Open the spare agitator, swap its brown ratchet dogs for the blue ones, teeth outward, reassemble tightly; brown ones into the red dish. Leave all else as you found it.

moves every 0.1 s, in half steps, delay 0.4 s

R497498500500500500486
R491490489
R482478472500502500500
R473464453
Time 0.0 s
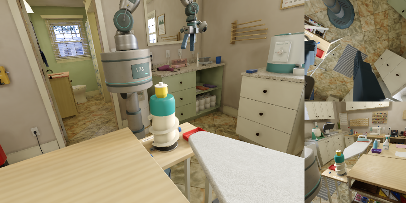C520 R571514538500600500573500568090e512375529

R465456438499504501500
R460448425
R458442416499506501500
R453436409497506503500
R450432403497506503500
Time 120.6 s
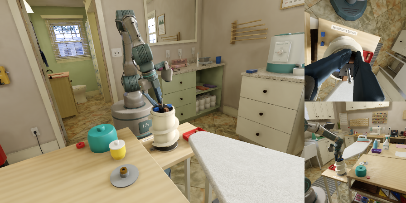C520 R505571425523597512586474544012e464461496

R499460502
R503456504
R517464506501498503500
R531476509
R549492510498500504500
R559506508
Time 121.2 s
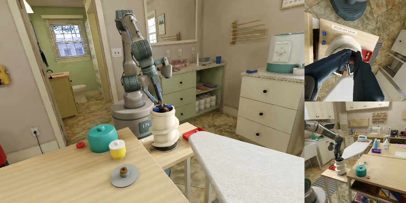C520 R505563425523597511586474544012e463461499

R570522505498500504500
R576536501498498504500
R580552494
R577566491497500501500
R575578488497500501500
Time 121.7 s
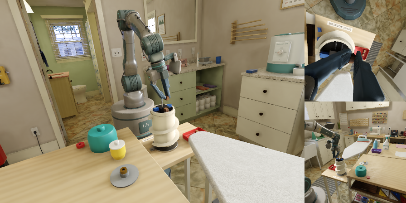C520 R518564427520597511586478545012e468461497

R573584487497498501500
R567590486
R559592484
R550592484
R541586484499500497500
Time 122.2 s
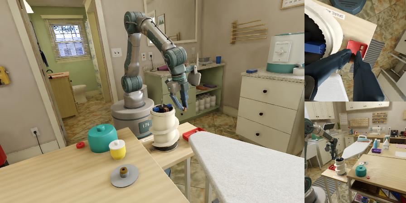C520 R541585423516598510586481547012e482469484

R530572487500500496500
R519556490
R507530495
R503508499
hold
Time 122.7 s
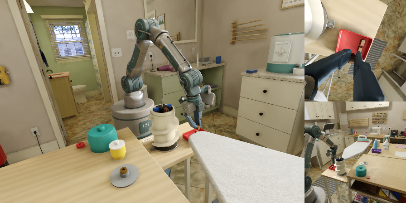C520 R552606420517598511586480547012e496481470

hold
R497498501
hold
R497498501
R497498501
hold
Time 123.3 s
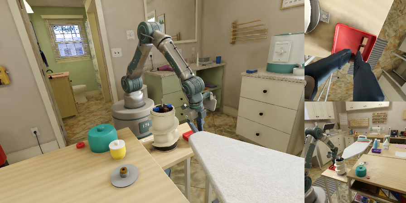C520 R554610419518598510586479547012e498483468

R497498501
hold
hold
R499508502
R501520503
R501532503
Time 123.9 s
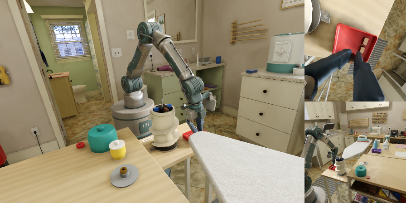C520 R553611419518598510586479547012e497483468

R499536502
R499528502
R499514502
R498504504
hold
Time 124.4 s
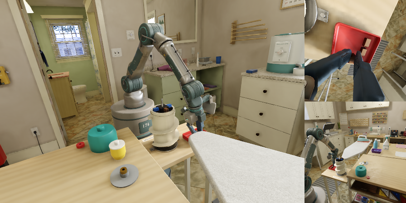C520 R553617419518598510586479547012e500486465

hold
R499500502
R499500502500498500510
R499500502500498500509
hold
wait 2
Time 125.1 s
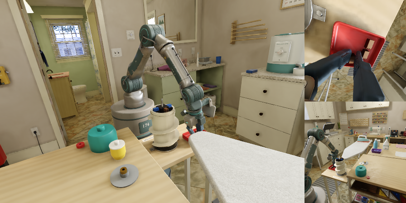C520 R553619419518598510586479547012e500487464

R499494502
R501486503
R501470503
R499450502
R497430501
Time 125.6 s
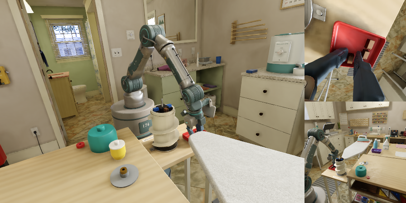C520 R553619419518598510585479548021e500487464

R496416500500498500511
R486406492498486499500
R470398483498472499500
R453396478499458497500
R438396474501448498500
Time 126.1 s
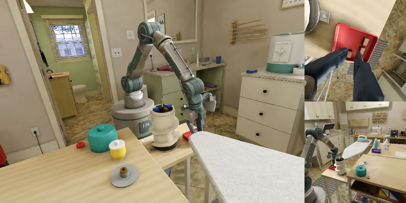C520 R553607419518598510585479548021e496481470

R423402470501438498500
R413410468499434499500
R399424469499430498500
R389438472502428499500
R379458475502430499500
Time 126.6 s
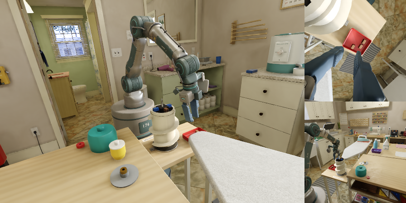C520 R540578413515598516559478578032e484473475

R374478478502432499500
R374504481500434502500
R380530483500438502500
R391558488500444502500
R405580493499450504500
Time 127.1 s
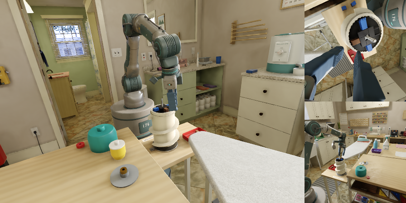C520 R513564405506597521506478597032e474471475

R427598499499460504500
R449606502499470502500
R473608504499484502500
R493602505
R500586504
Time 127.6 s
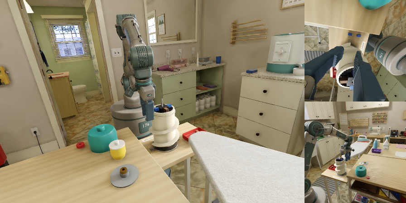C520 R484578401494597522457478588032e468473469

R501566503
R501536503
R499510502
hold
hold
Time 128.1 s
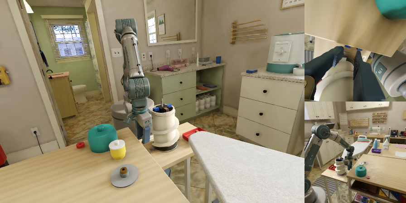C520 R479604401492597521449478583032e469480458

R501498503
hold
hold
hold
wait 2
R502496504
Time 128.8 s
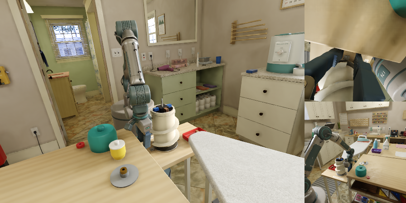C520 R479607401492597521449478583032e470481458

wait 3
R501508503
R501520503
R501534503
R501542503
R501540503
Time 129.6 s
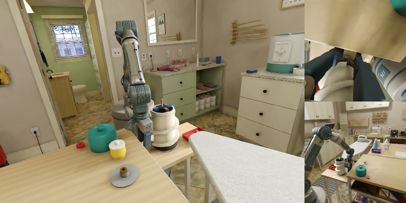C520 R480608402492597521449478583032e470481458

R502532501
R502520501
R502508501498500499483
R500500500
hold
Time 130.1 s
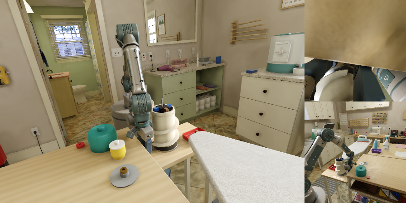C520 R480618402492597521449478583032e471486452

hold
R501498503
hold
hold
R501498503500500500490
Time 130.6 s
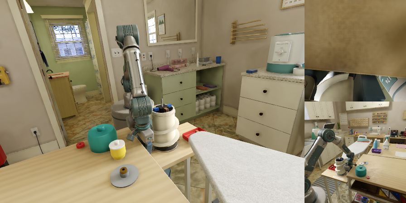C520 R480620401492598520449479583023e471486452

hold
hold
hold
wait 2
R499484502
R499468502
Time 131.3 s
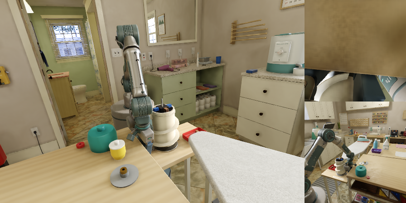C520 R480620401492598520449478583023e471487452

R501442503
R501420503
R501406503
R496408502502496501500
R484424495502476501500
R468444487500454500500
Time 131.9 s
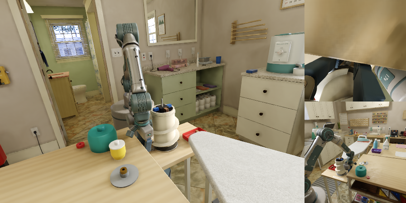C520 R480611401492598520449479583023e470481457

R455466480500438500500
R447482478500430500500
R452498479499434501500
R460508484498444501500
R478512491499466503500
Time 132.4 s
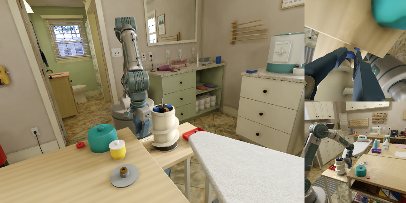C520 R476592399488598518431479569023e467475465

R491516499
R499514503
R501508502
R501502502
hold
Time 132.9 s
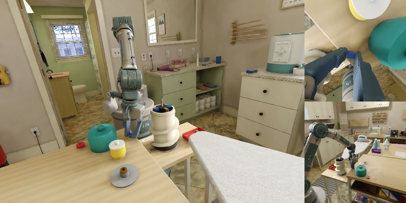C520 R466593395480598510407478530023e465475465

hold
R501498502
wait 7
R501498502500500500510
hold
hold
hold
R499496504
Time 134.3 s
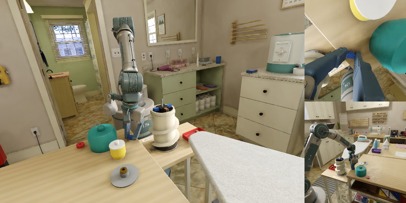C520 R466595394480597510407478530023e466476464

R497494505
R495488504
R497474503
R499462503499506498503
R502464506500528500500
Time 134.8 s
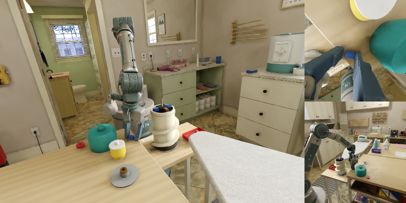C520 R466595395480597510407478530033e465476464

R502474506499552503500
R504484505499574503500
R507490508499590503500
R508496507501600504500
R509502508502604504500
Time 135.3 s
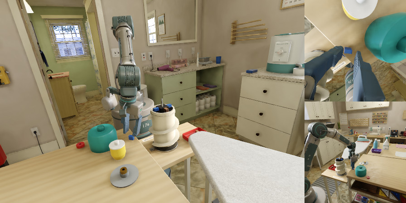C520 R465588395482597514415478548036e464474466

R508506507503602502500
R506506506502596501500
R505506505502580502500
R506504504502562502500
R505502503500534500500
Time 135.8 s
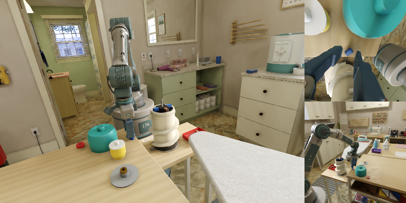C520 R467587396497597525486475596036e461476462

hold
hold
hold
hold
R501504504500498500490
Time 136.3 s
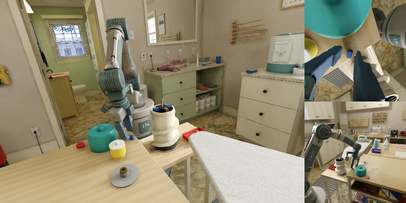C520 R468589397508597524531474591036e459477462

R501514504
R501522502
R500524500
R500518500
R498508501500500500482
hold
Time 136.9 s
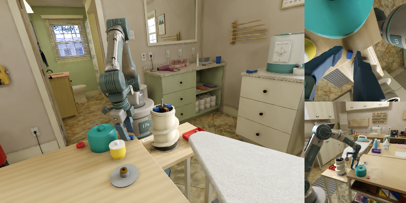C520 R469592397508597525530474592026e459478461

hold
R501498502
hold
hold
R501488502
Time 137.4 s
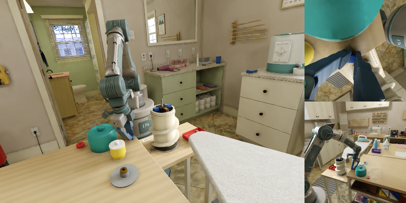C520 R468595396508597525530474592012e459479459

R501476504
R499460504
R502450506498502501500
R518440517496512501500
R539434533492522503500
R556430547489532506500
R567432558486540508500
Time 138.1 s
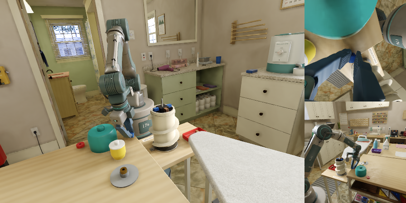C520 R468589396508597524530474592012e459476463

R576436564487544509500
R579442566486546508500
R579456566487544510500
R577468563490540509500
R569482555492536509500
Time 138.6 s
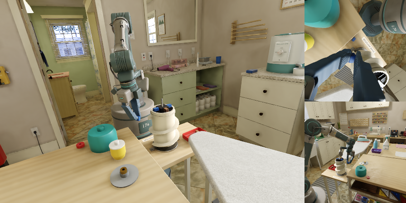C520 R482572407508599513555485582012e463464486

R555494543495528506500
R531504525498516503500
R511508509
hold
hold
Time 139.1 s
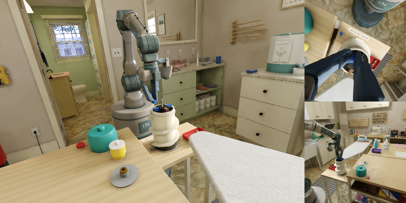C520 R503564424500600500583500555012e465460502

hold
R499498502
hold
hold
hold
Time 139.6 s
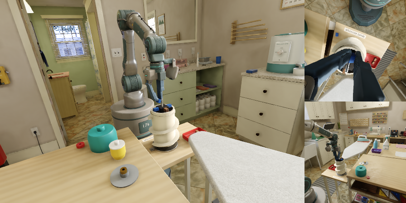C520 R504565425500600500585500553012e465460502

R499506502
R499516502
R499520502
R499518502
R499514502
R501508503
R502502504500506500500
R502500504501512498500
